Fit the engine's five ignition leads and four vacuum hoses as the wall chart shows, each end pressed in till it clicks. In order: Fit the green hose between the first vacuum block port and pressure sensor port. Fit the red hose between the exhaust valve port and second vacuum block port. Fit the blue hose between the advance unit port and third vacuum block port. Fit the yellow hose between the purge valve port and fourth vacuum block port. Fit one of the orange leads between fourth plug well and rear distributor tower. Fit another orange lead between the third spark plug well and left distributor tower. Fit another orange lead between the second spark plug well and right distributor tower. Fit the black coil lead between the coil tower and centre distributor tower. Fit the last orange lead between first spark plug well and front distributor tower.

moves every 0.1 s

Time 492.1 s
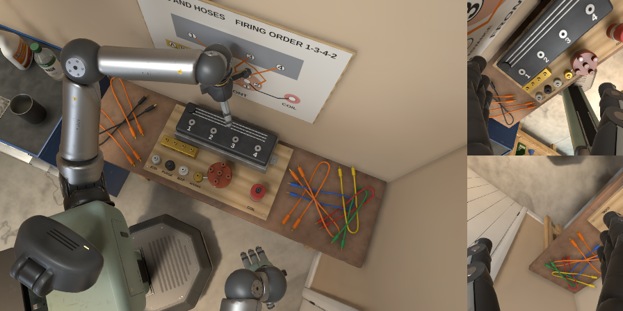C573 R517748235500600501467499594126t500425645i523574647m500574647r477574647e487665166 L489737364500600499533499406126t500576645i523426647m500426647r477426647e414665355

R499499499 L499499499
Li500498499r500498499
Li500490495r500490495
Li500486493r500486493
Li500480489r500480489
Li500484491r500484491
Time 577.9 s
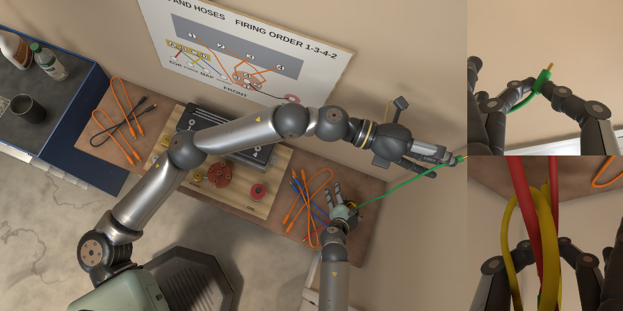C573 R603794293552565555427500568000t500491644i523591639m500503646r477582643e551721183 L602656292592491462483403481003t500504639i523422645m500483649r477421645e469700313

Rt500477501m500527501
Rt500476501i500509493m500529502r500513490
Rt500481500m500522500 L499499498
Rt500486499m500510499r500504496
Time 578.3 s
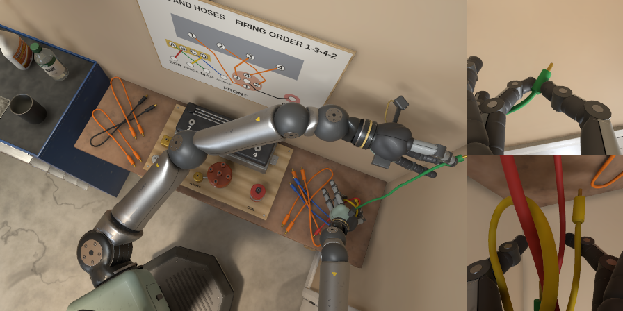C573 R603794293552565555427500568046t500468645i523601631m500532647r477600632e551721183 L602656292592491462483403481003t500504639i523422645m500483649r477422645e469700313

Rt500493500i500502498m500501500r500503497
Rt500510499i500501499m500483498r500501499
Rt500524495i500498502m500469492r500499501
Rt500532491i500495504m500461485r500496503
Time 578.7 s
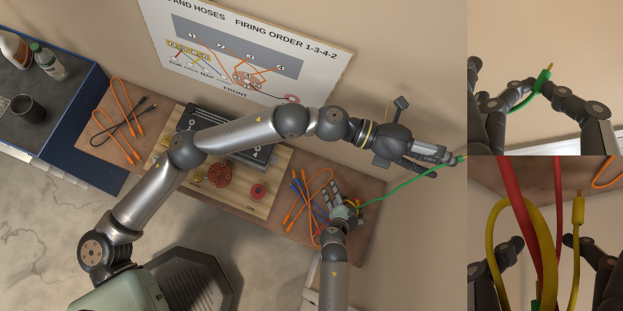C573 R603794293552565555427500568035t500470644i523600632m500522645r477598633e552721183 L602656292592491462483403481003t500504639i523422645m500483649r477422645e469700313

Rt500526492i500493506m500471487r500494505
R494499493t500514497i500492506m500489497r500493505
R488498486t500504502i500493505m500503506r500493505
R482497480t500500503i500494504m500507507r500494504e505493483
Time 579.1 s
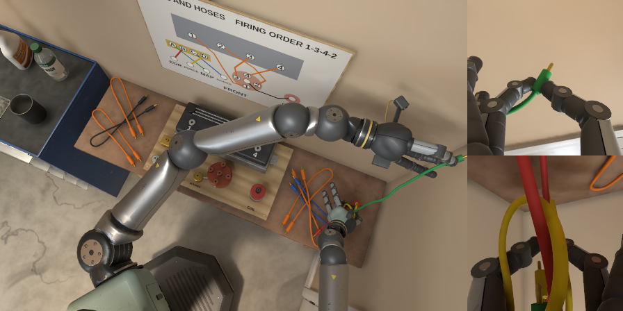C573 R601794290552565555427500568000t500489640i523592638m500503639r477592638e553720180 L602656292592491462483403481003t500504639i523422645m500483649r477422645e469700313

R479496477i500495503m500506505r500494504e505492481
R476497475t500500502m500503503r500496502e505494478
R476497475t500500502m500502502r500499500e504494478
R476497475t500500501m500502501r500502498
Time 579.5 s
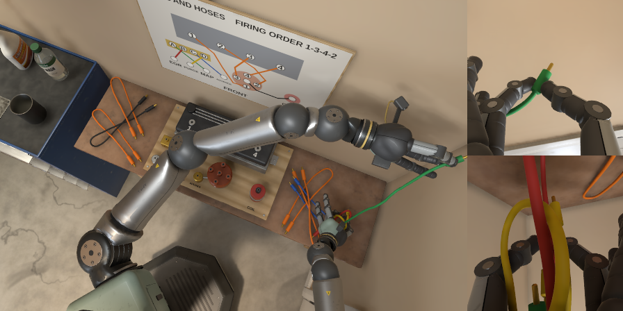C573 R592793280552565556427500568004t500488643i523587641m500509644r477586642e555716170 L602656292592491462483403481003t500504639i523422645m500483649r477422645e469700313

R475497474i500502498m500502501r500502498
R477497475i500504497r500504498
R479498478t500500501i500506496r500505497
R486499486i500506496m500501501r500506496
